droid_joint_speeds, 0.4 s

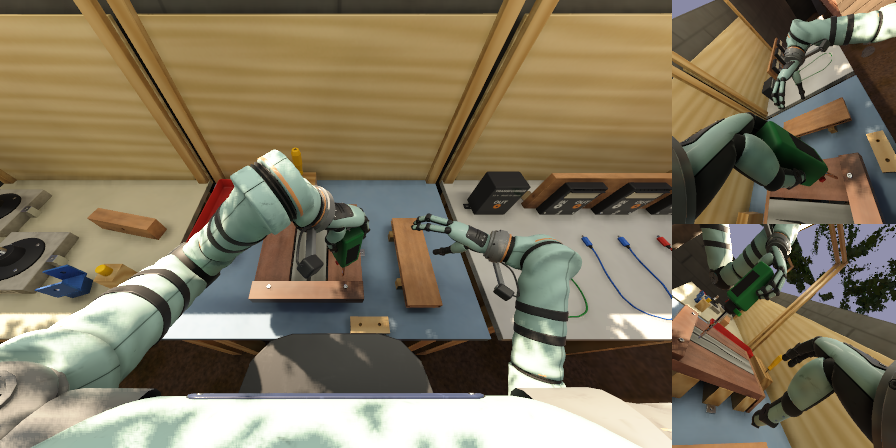R joints -4 14 19 124 113 -94 -25, 358 -210 1018, 34 54 -77, 41 65 64, 75, tips 13 -4 104, 18 83 105, 3 83 105. L joints 48 15 -37 135 98 -137 79, 302 -21 1098, 1 0 -100, -52 85 0, 36, tips 12 -15 105, 17 -63 105, 3 -63 105. Torso joints 336. Base. Head 0 52. Camera 89 -1 1457, 58 0 -81, 0 -100 0

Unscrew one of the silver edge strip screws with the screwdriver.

[0.00, 0.00, 0.00, 0.00, 0.00, 0.00, 0.01, 0.07, 0.000, 0.000, 0.000, 0.000, 0.000, 0.000, 0.000, 0.000, 0.000, 0.00, -0.01, -0.03, 0.02, -0.02, 0.03, 0.00, 0.74, 0.000, 0.000, 0.000, 0.000, 0.000, 0.000, 0.000, 0.000, 0.000, -0.002, 0.000, 0.000, 0.000, 0.00, 0.00]
